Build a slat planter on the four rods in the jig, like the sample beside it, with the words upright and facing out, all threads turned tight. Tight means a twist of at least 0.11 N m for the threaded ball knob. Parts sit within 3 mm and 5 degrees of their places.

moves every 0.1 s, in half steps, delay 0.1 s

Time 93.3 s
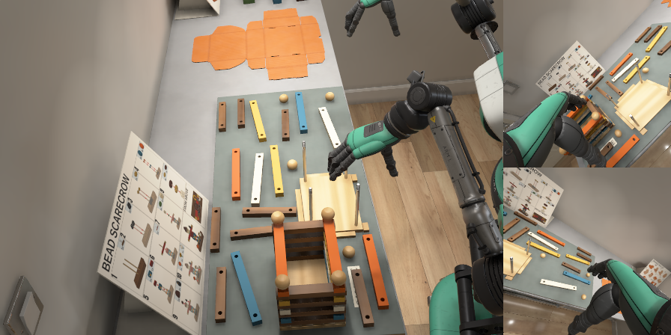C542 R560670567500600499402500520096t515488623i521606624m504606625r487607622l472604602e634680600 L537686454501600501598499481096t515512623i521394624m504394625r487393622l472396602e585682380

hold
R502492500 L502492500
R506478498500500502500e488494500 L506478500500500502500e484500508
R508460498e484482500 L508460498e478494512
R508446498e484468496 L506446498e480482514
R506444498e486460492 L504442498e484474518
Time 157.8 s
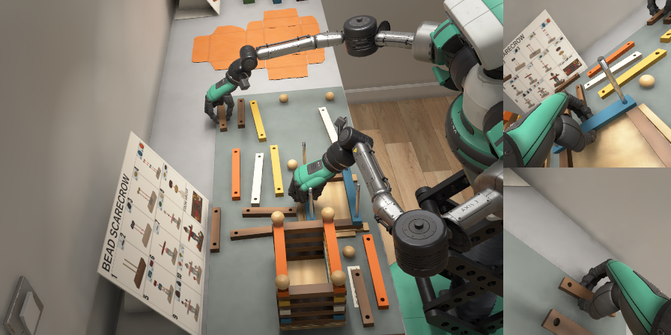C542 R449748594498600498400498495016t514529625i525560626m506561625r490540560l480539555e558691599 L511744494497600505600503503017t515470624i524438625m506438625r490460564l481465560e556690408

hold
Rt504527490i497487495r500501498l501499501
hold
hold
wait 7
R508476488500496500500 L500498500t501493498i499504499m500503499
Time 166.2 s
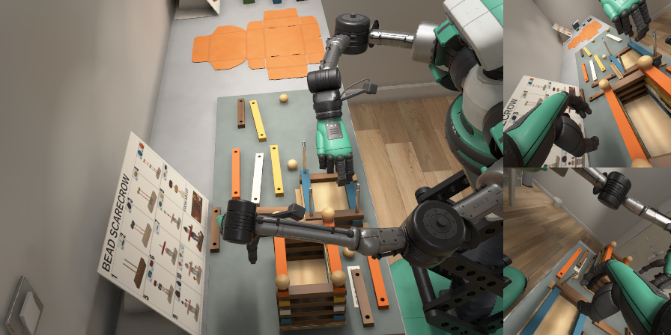C542 R530711484501600497514497401030t514523624i525568626m506568625r490540559l479539555e549681586 L477711428502600500519500402044t515482624i524424626m507424625r490460566l479461560e558680405

R506482628502434500500t500498500l500500502e526510546
R506486630502434500500r500500502e526504542
R506490630502432498500r500500502l500500502e524504536
R506502628502434498500r500500502e522506530
R504528622502436498500r500500502l501500502e524514530
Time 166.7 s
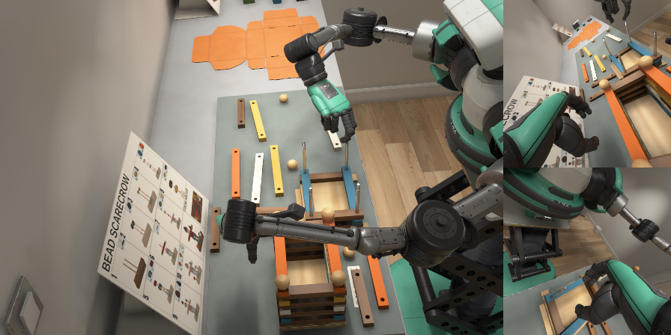C542 R531705515501600498564498423044t515517624i524576625m506576625r490540563l478539558e556683598 L477711428502600500519500402044t515482624i524424626m507424625r490460566l479461560e558680405

R504556614502442500500r500500502e526522532
R506574608502444500500e530520534
R506580606504446500500e532498536
R506578604502446500500e534476536
R506580604502446500500e532476532
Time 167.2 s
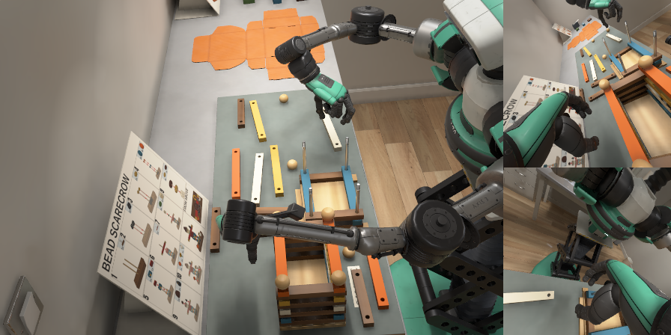C542 R532718544501600499593499464044t515517624i524576625m506576625r490540566l479539559e563686606 L477711428502600500519500402044t515482624i524424626m507424625r490460566l479461560e558680405

R506578604502446500500e534476530
R506576600502448500500e528488524
R506564584500456500500e524500520
R504548562500468500500
R502526534502482500500
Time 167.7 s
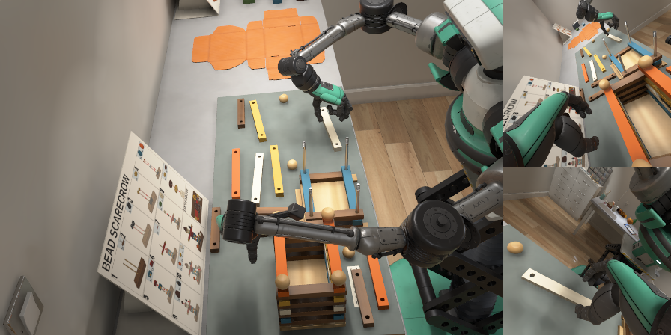C542 R533737568500600499600500508044t515517624i524576625m506576625r490540566l479539559e571682614 L477712428502600500519500402044t515482624i524424626m507424625r490460566l479461560e558680405

hold
hold
hold
L498502508
L494510536500504502500e494496508
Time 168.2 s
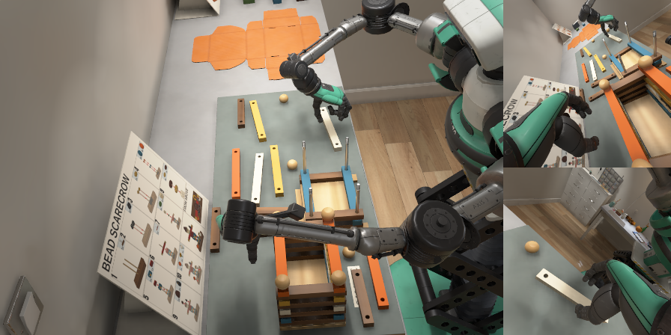C542 R533740573500600500599500516044t515517624i524576625m506576625r490540566l479539559e572683615 L477711428502600500519500402044t515482624i524424626m507424625r490460566l479461560e558680405

L490528588498512504500e488498520
L494550646496520506500e482502532
L510576692498524504500e476508542
L534592708500526502500e478508544
L558600694502524498500e480510542
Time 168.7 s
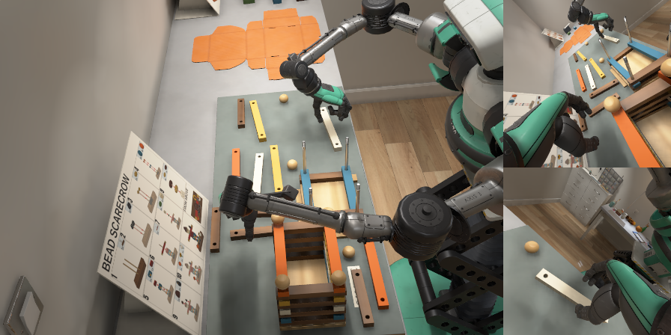C542 R533740573500600500599500516044t515517624i524576625m506576625r490540566l479539559e572682615 L476721455499600498507498400044t515482624i524424626m507424625r490460566l479461560e554680411

R500498500 L570592658504520496500e484508536
L562570608504512494500e492506524
L538538556504506496500e496502512
L514514518
hold
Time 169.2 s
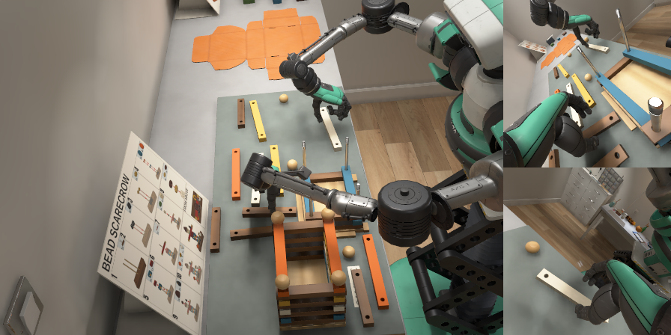C542 R533740573500600500599500516044t515517624i524576625m506576625r490540566l479539559e572682615 L490741490502600500492500400044t515482624i524424626m507424625r490460566l479461560e551682419

hold
hold
L502514500t500497500i500503500m500502500
L502528500498502502500t500494500i500506500m500505500
L500536500m500505500
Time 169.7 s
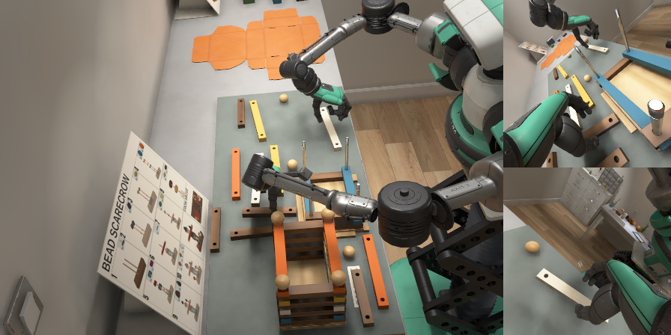C542 R533740573500600500599500516044t515517624i524576625m506576625r490540566l479539559e572682615 L490742490502600500493500400043t515482624i524424626m507424625r490460566l479461560e551682419

L500534500t500495500i500506500m500505500
L500528500t500496500i500506500m500505500
L500518500t500496500i500506500m500505500
L500508500t500496500i500506500m500505500
Lt500496500i500506500m500505500
